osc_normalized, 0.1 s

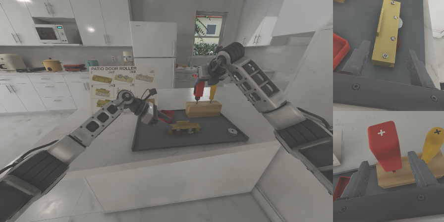R 652 -266 212, 80 -3 -60, -4 -100 0, 61. L 543 -78 65, -2 -82 -57, -100 3 0, 58. Base. Camera 130 -12 349, 87 -12 -47, -14 -99 0

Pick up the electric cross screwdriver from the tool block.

[0.071, -0.001, -0.013, 0.000, 0.000, 0.000, -0.02, 0.006, 0.002, -0.022, 0.000, 0.000, 0.000, 0.02, 0.000, 0.000, 0.000]
